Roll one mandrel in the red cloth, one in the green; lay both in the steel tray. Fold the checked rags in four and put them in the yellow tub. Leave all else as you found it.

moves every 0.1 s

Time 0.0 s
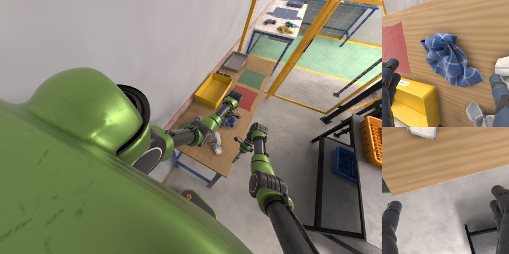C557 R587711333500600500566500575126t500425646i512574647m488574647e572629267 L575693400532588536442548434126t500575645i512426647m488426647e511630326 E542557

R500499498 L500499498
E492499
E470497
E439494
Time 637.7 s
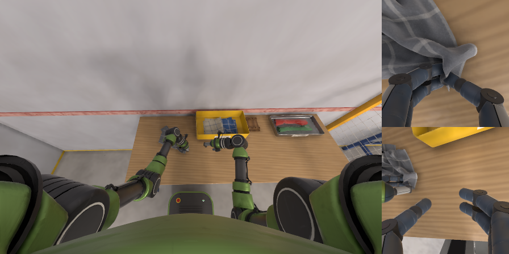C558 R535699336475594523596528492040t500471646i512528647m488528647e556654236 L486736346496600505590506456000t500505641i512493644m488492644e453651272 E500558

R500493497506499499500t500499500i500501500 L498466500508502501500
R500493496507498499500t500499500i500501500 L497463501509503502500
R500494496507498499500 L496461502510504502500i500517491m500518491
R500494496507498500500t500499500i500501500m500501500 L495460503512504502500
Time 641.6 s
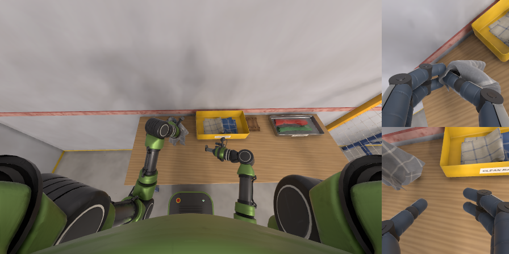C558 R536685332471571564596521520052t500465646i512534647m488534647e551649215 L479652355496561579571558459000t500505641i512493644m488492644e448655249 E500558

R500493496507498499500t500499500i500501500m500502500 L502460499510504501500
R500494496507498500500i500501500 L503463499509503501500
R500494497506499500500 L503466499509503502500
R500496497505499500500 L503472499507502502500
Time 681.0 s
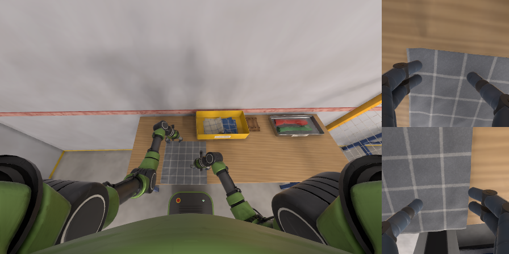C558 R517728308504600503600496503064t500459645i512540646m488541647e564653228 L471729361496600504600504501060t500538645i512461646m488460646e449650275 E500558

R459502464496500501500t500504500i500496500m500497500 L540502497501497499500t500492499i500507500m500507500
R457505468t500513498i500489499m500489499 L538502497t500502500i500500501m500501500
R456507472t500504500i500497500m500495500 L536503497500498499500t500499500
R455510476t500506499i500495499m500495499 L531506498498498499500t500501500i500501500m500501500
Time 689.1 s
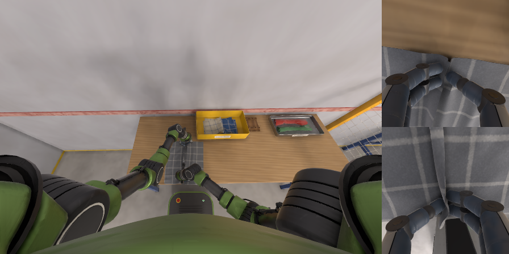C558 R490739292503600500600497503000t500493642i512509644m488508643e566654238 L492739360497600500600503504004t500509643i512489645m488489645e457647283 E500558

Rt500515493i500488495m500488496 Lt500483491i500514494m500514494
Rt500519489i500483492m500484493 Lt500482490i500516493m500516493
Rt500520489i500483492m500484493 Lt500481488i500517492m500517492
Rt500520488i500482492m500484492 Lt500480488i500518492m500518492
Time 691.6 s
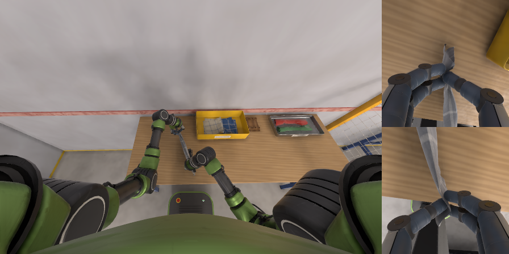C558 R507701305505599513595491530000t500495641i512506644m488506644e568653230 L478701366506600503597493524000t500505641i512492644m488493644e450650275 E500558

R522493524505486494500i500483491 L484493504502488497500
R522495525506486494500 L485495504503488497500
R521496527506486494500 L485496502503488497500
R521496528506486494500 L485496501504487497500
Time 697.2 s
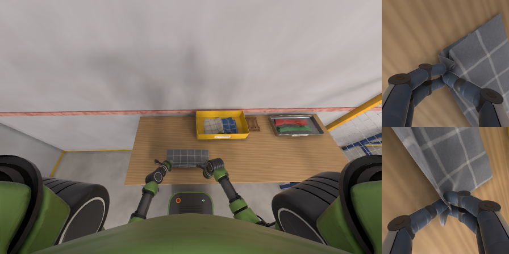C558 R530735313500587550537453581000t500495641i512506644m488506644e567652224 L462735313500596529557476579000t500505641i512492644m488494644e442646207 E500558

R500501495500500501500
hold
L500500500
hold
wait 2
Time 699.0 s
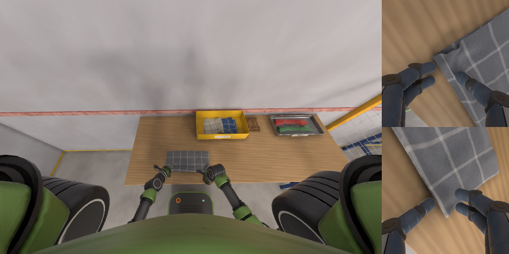C558 R530735305499587550537454581030t500475646i512523647m488523647e571650218 L462736304500596529557476579030t500524645i512477647m488477647e440643201 E500558

R500500494 L500500495
hold
hold
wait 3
R500501501
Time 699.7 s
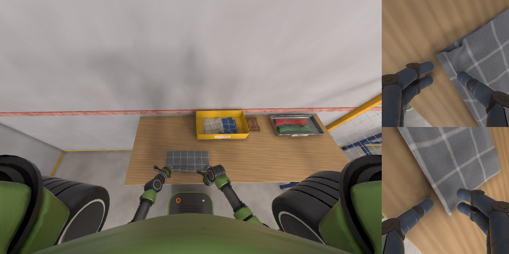C558 R530736304499587550537454581034t500474646i512525647m488525647e571649217 L462736303500596529557476579034t500526645i512475647m488475647e439643200 E500558

hold
hold
hold
R500494500499503500500 L500495499500501500500
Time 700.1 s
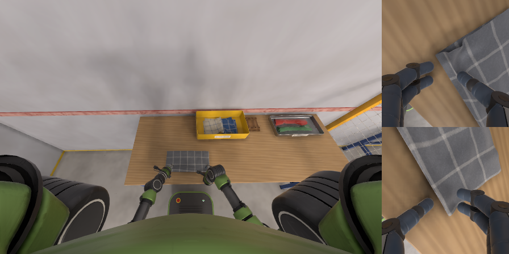C558 R530736304499587550537454581034t500474646i512525647m488525647e571649217 L462736304500596529557476579034t500526645i512475647m488475647e439643200 E500558

R500487499499505501500t500499500i500501500m500501500 L500489498499503500500t500501500i500499500
R500478498498509502500 L500482497498506501500
R500474497498512503500t500498500 L500478497497509501500t500501500m500499500
R500476498497515504500t500499500i500501500m500501500 L500477498496511501500
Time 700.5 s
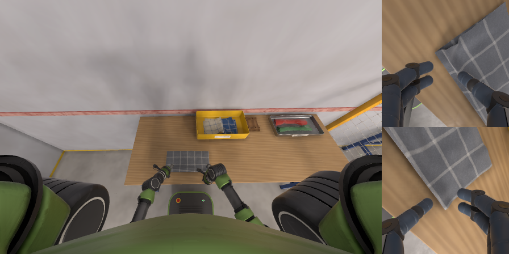C558 R530728304503588548547457577036t500473646i512526647m488526647e572649216 L462730303501596527563479575035t500527646i512474647m488475647e442641198 E500558

R499483498496517505500t500499500i500502500m500502500 L500480500495511501500t500501500i500499500m500498500
R498489500496518505500 L501486502495512501500
R497493501496519505500t500498500 L501491504495512501500t500502500i500498500m500498500
R496494502497518505500i500501500 L503494507495513502500
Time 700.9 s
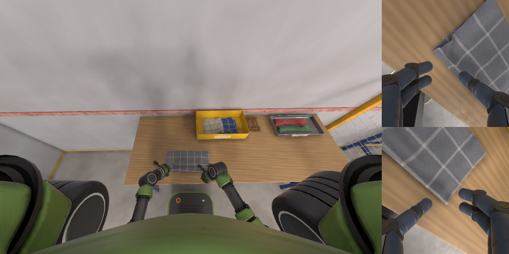C558 R530725303507590543565463566039t500471646i512527647m488527647e572648215 L462725303503598521573484566038t500528646i512473647m488473647e446642199 E500558

R495495502497518506500i500501500m500501500 L504495509495513502500t500502500i500498500m500498500
R494496501497518506500i500501500 L506496511494513501500
R493497501496519506500t500499500i500502500m500502500 L507496513494512501500t500502500i500498500
R492497501496518505500 L508496515495512501500m500499500
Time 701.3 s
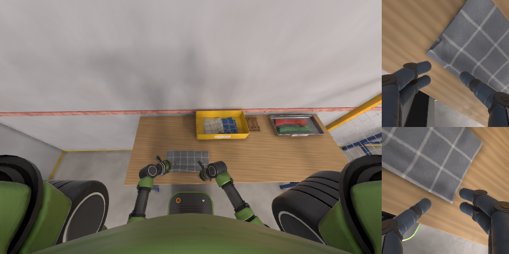C558 R528723304510592537581471551041t500470646i512529647m488529647e572649216 L464724307504599514583489555042t500530646i512471647m488471647e447646206 E500558

R491497502496518505500t500498500i500502500m500502500 L509497516495512501500t500502500i500498500m500498500
R490498502496518505500 L510497517495513501500
R490498503496518505500t500498500i500502500m500502500 L511498518495513502500t500502500i500498500m500498500
R489498503496518505500i500501500 L511498518495513502500t500501500
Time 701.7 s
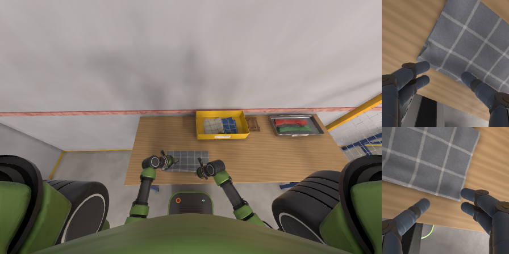C558 R524723304512595530591478534045t500468646i512531647m488530647e572649218 L468723313503600508591494542046t500532646i512469647m488469647e446650215 E500558

R489499502497518505500t500498500i500502500 L512498519495512501500t500502500i500498500m500498500
R489499502497518505500 L512498519495512501500t500501500i500499500
R489499502497518506500m500502500 L513499519495512501500t500502500i500499500
R488500503496519506500i500501500 L514500519495513501500t500501500i500499500m500499500
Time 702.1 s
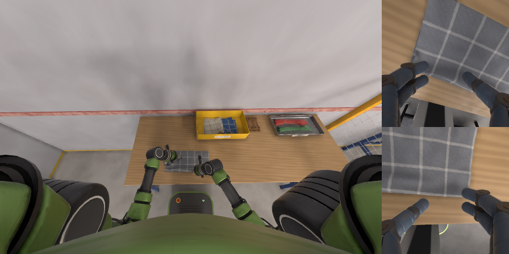C558 R520722305512597523598485514048t500467646i512532647m488532647e572650220 L472722319502600501596497528048t500533646i512468647m488468647e445653227 E500558

R486501503496519506500t500498500i500502500 L515501520495513501500t500502500i500498500m500499500
R484503504496518505500 L516503521495512501500t500501500
R483505504497518505500m500502500 L518505523495512501500t500501500m500498500
R480507505497518505500i500501500 L520507524495512501500t500501500i500499500
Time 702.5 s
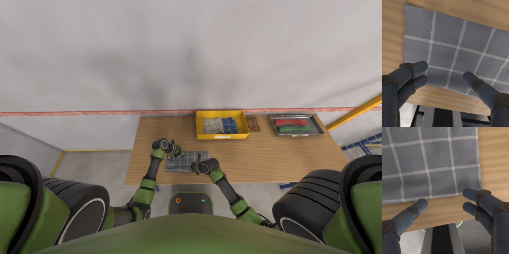C558 R515724306510598516599491492051t500465646i512533647m488533647e572651223 L477724327501600495599500514051t500534645i512467647m488467647e446655241 E500558

R479507506497518505500t500499500i500501500 L522508525495513501500i500499500m500498500
R479508506497517505500 L522508524495512501500t500501500
R480508505497515505500i500501500 L520507522496511501500t500501500i500499500
R483507503497512504500 L517506518497508501500
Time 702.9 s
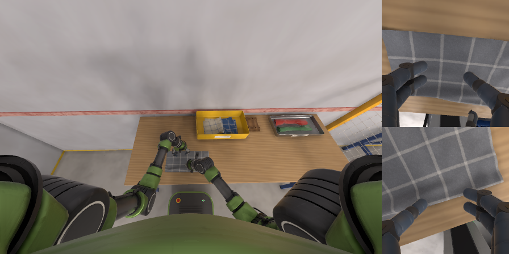C558 R508727308507599510596496472052t500465646i512534647m488534647e570652228 L485727335498599489600502499053t500535645i512466647m488466647e449654256 E500558

R487505502498509503500 L513504513498506501500
R492503501499506502500 L507502507
hold
L501500500
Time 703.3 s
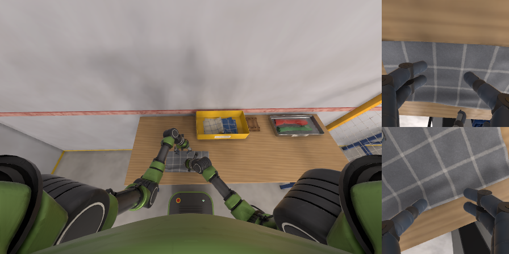C558 R505728309506599508594497466052t500465646i512534647m488534647e569653231 L487728337497599488600503496053t500536645i512466647m488466647e451653263 E500558

hold
hold
hold
R497500500500499500500 L502500499
R494501501 L505501499
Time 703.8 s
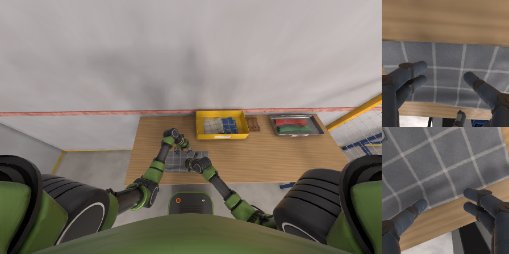C558 R505728309506600508594497466052t500465646i512534647m488534647e569653231 L487728338497599488600503496053t500536645i512466647m488466647e451653263 E500558

R491503502500498500500 L509503499
R488504503500498500500 L512505499499500500500
R486506504500497500500 L514506499
R486508504501497500500 L514508499
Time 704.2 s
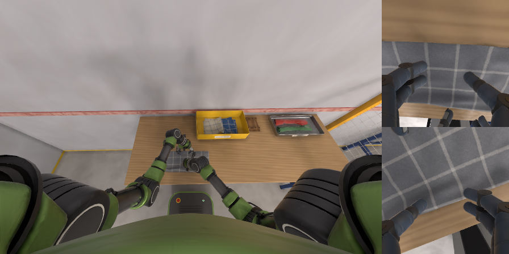C558 R501730310506600508595497468052t500465646i512534647m488534647e567654234 L491730337497599487600503495053t500536645i512466647m488465647e453653265 E500558

R488509504501497500500 L512509500
R490510503500497500500 L510510499499500500500
R492511502500497500500 L507511499
R494513501 L505512498
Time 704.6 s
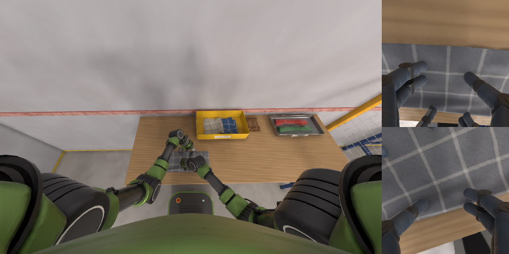C558 R497733312505599509596497472052t500465646i512534647m488534647e564654238 L495733337496599486600503495053t500536645i512466647m488465647e454652267 E500558

R497513501 L503513498
R498513501 L502512498
R499511500 L501511498
R499509499 L500509498
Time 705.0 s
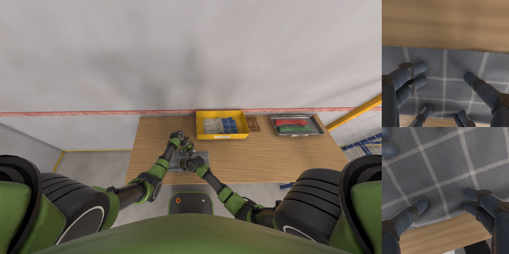C558 R496738312505599509596497473052t500465646i512534647m488534647e563655240 L496738337497599486600503495053t500536645i512466647m488465647e455652269 E500558

hold
R500503499m500501500
Rt500499500
hold
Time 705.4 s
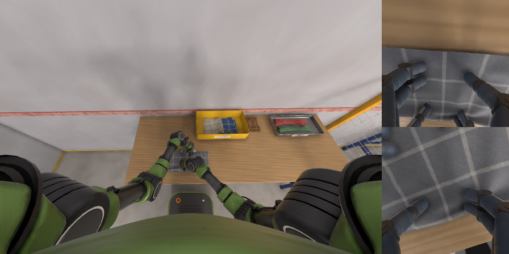C558 R496739313505599509596497473052t500465645i512534647m488535646e562655241 L496738338497599486600503495053t500535645i512465646m488465647e455652270 E500558

hold
Rt500502500i500498500m500498500 Lt500498500i500502500m500502500
Rt500506499i500495499m500496500 Lt500493499i500505500m500505499
Rt500509498i500493499m500493499 Lt500489498i500508499m500509499
Lt500489498i500509499m500508499
Rt500509498i500493499m500491499 Lt500488498i500512499m500510499
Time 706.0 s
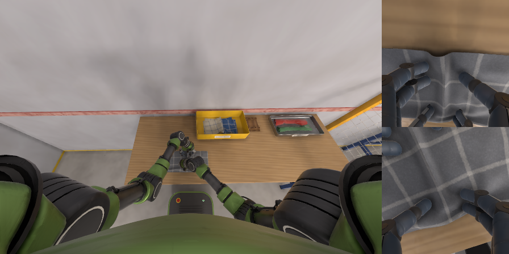C558 R496739313505599509596497473041t500472644i512529646m488531645e562655241 L496739338496599486600503496038t500526644i512469645m488473646e455652270 E500558

Rt500505500i500496500m500494500 Lt500494499i500508500m500506499
Rt500505500i500495500m500494500 Lt500498500m500503500
Rt500502501i500498500 Lt500504501i500500501m500498500
Rt500501501m500497501 Lt500508502i500497501m500494501
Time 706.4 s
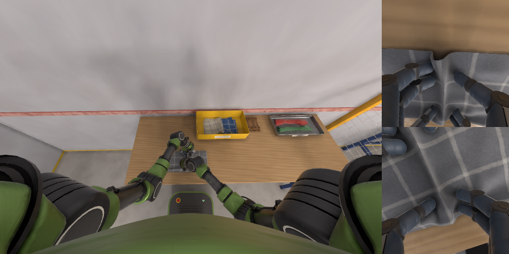C558 R496739313505599509596497473030t500477644i512523646m488525645e562655241 L496739338496599486600503496028t500521643i512475645m488478645e455652270 E500558

Rt500500501 Lt500509502i500496502m500493501
R501502498m500499501 Lt500508502i500495502m500495501
Rt500499501i500500501 L500502499t500508502i500495502
Lt500503501i500497501
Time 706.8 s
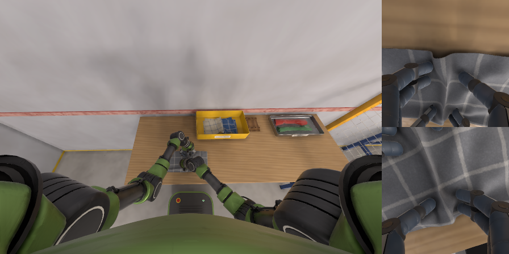C558 R496739313505599509596497473030t500477645i512523646m488525646e562655241 L496738338497599486600503496039t500528645i512474645m488471646e455652270 E500558

Rt500498501i500501501m500500501 Lt500497500i500501501m500503500
Rt500496500i500502500m500502501 Lt500493499i500504500m500506499
Rt500495501i500503500 Lt500490497i500506499m500508498
Rt500495501i500503500m500503501 Lt500492498m500506499
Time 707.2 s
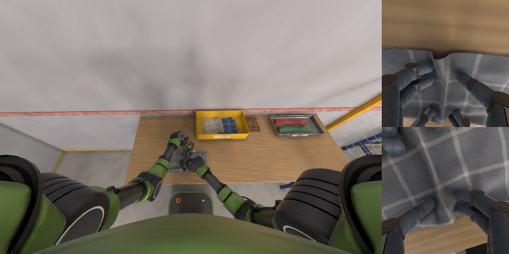C558 R496739313505599509596498473032t500476645i512525646m488525646e562655241 L496738338497599486600503496033t500525644i512474645m488475646e455652270 E500558

Rt500495501 Lt500497500i500504500m500503500
Rm500504501 Lt500501501i500502501m500500501
Rt500497501i500499500m500501501 Li500501502
Rt500499500i500499500 L500502498t500504502i500499502m500498501
R501503498t500504499i500497499m500498500 Lt500506502i500497502m500497501
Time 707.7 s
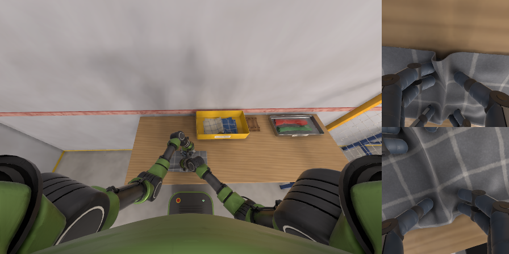C558 R496739313505599509596498473035t500473645i512526646m488525646e562655241 L496739338496599486600503496026t500521644i512478645m488478646e455652270 E500558

Rt500508498i500494499m500495499 Lm500497501
Rt500514496i500490497m500491498 Lt500504501i500499501m500499500
Rt500518493i500486496m500486496 Lt500503501i500499502
Rt500520492i500484495m500484495 Lt500499500i500500501m500503499
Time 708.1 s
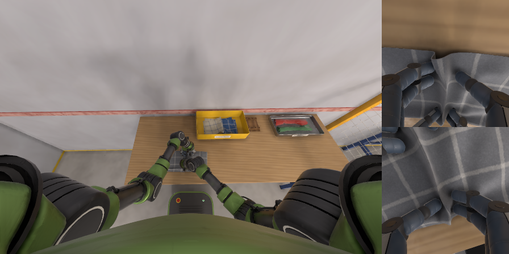C558 R496739313505599509596497473009t500489640i512514643m488515643e562655241 L496738338497599486600503496029t500523645i512477646m488476646e455652270 E500558

Rt500512496i500490497m500489497 Lt500491498i500506499m500508498
Rt500502501i500497500m500496500 Lt500484494i500511497m500513496
Rt500497504i500500502m500500502 Lt500484494i500513497m500513496
Rt500496503i500501502 Lt500486494i500512497m500512496
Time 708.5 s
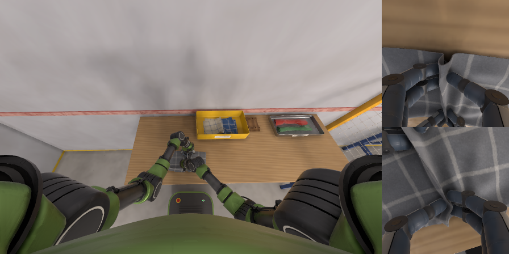C558 R496739312505599509596497473001t500492641i512511644m488511643e563655240 L496739337496599486600503496003t500508640i512487643m488489643e455652269 E500558

Rt500493503i500504502m500504502 Lt500494499i500506499m500506499
Rt500490504i500507502m500508503 Lt500500502i500502501m500502501
Rt500489503i500508502m500509503 Lt500502503i500499502m500499502
Rt500492503m500509504 Lt500503502
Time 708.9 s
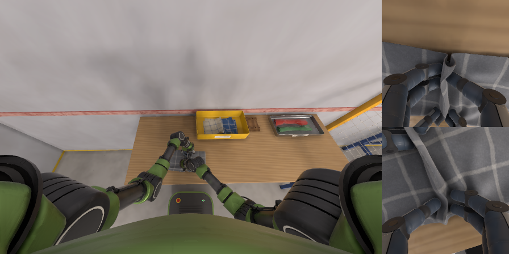C558 R496739313505599509596497473016t500483644i512517646m488515645e563655240 L496739337497599486600503496004t500509642i512489643m488489644e455652270 E500558

Rt500493502m500508503 Lt500503502i500498502m500499501
Rt500500501i500499500m500502501 Lt500503501m500499501
Rt500506499i500495499m500498500 Lt500504501i500496502m500497501
Rt500510496i500491497m500494498 Lt500506502i500495503m500495502
Rt500510496m500494498 Lt500506502i500494503m500495501
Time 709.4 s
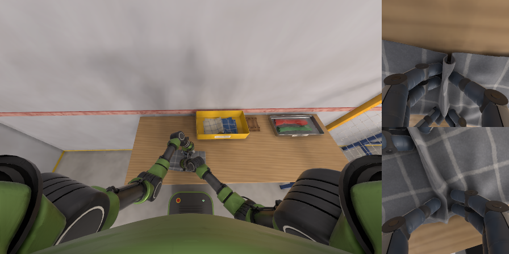C558 R496739313505599509596497473011t500486644i512515645m488515645e563655240 L496739338497599486600503495009t500513644i512488644m488486646e455652270 E500558

Rt500510496i500492498m500492498 Lt500504502i500496503m500498501
Rt500506498 Li500495503
Rt500506498i500494499m500494499 Lt500500501i500498502m500503500
Rt500508497i500493498m500492498 Lt500494498i500502500m500506498
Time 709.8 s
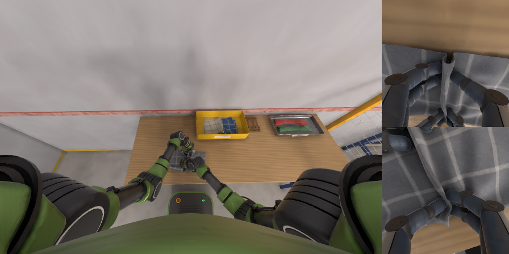C558 R496739313505599509596497473000t500492641i512509644m488510643e562655241 L496739338497599486600503495012t500515645i512488645m488484647e455652270 E500558

Rt500507498m500493499 Lt500486494i500508497m500512495
Rt500506498i500495498m500495499 Lt500484492i500511496m500513494
Rt500504499i500496499m500496499 Lt500490496i500507498m500508497
Rt500502500i500498500m500498500 Lt500494498i500505500m500505499
R500502499t500506498i500495499m500495499 Lt500488495i500509498m500509497
Rt500507497i500493498m500494498 L499502499t500486493i500511497m500511496
Rt500514493i500488495m500488496 Lt500479488i500516493m500517492
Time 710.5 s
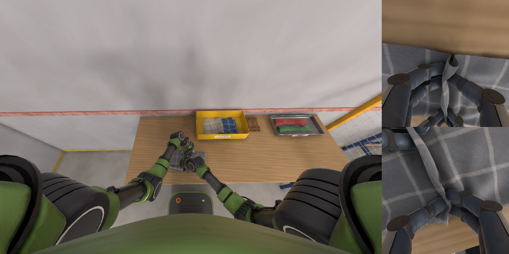C558 R496739313505599509596497473000t500493642i512509645m488509644e562655241 L496739338497599486600503496000t500509643i512492644m488492644e455652270 E500558

Rt500515492i500487494m500487495
Rt500518490i500484493m500484494 Lt500478487i500517493m500517492
Rt500522487i500482491m500482492 Lt500477486i500517492m500518491
Ri500481490m500481491
Rt500522486 Li500518492
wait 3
R500496499 L499496499
R501490499500500501500 L499489499500501499500
R500480500500500502500t500522487 L499479499
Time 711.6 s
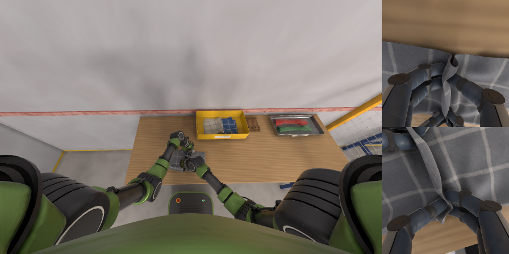C558 R496737312505599509596498473000t500494641i512508644m488507644e563655240 L496737337497599486600502495000t500509643i512492644m488492644e455652269 E500558

R500471500500500503500 L499471500501500498500
R499464500500500504500 L499465500501500498500
R498461501501500504500 L498461501502500497500
R496460502501500504500 L496460503502499497500
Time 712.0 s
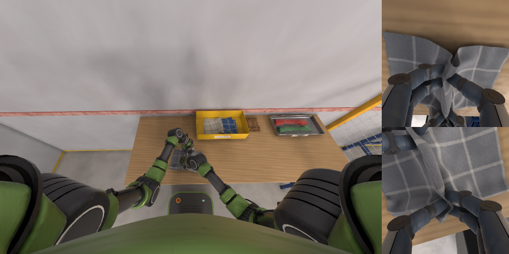C558 R496725313500600509596502473000t500494642i512508644m488507644e565654237 L495725338500599488600499495000t500509643i512492644m488492644e453653265 E500558

R494460505501500504500 L493460505502499497500
R489460508501500504500 L489460508503499497500
R486461510502500503500 L485460510503499497500
R482462511502500503500 L481462512504498497500
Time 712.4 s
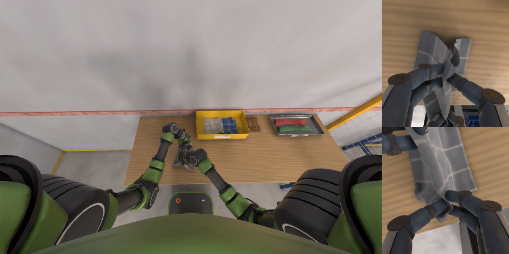C558 R492711316496599511596507473000t500494642i512508644m488507644e565654237 L491711341504600492600496496000t500509643i512492644m488492644e451653262 E500558

R480464512503500504500 L479464513504497497500
R479467513503500504500 L478467513504498497500
R478469514503500504500 L478469514504498497500
R478472515502501504500 L478472515504498497500
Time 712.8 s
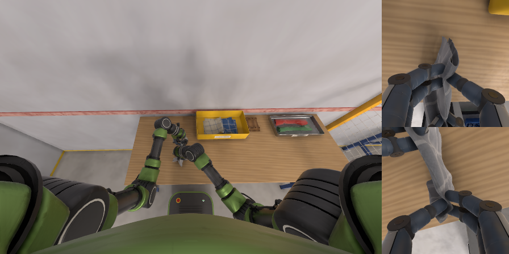C558 R485701320492599514596512473000t500494642i512508644m488507644e562655241 L485701345508600496600492499000t500509643i512492644m488492644e450653262 E500558

R477473516502501504500 L477474516504498498500
R476475517502500504500 L476475517503499498500
R475476518502500503500 L475476518503499498500
R474477519502500503500 L473477519503499498500
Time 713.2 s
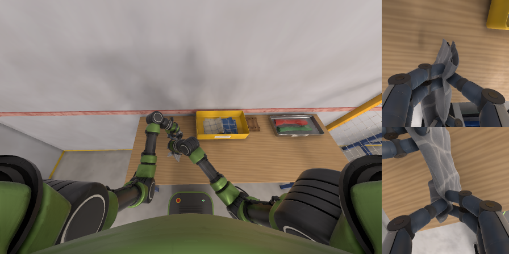C558 R476691327487598517595517473000t500494642i512508644m488507644e556655248 L476691352511599501599489500000t500509643i512492644m488492644e448653266 E500558

R473478519502501504500 L471478520504498498500
R471479520502500504500 L470479521
R470480521502500504500 L469480521503498499500
R468481523502500504500 L468482523503499499500
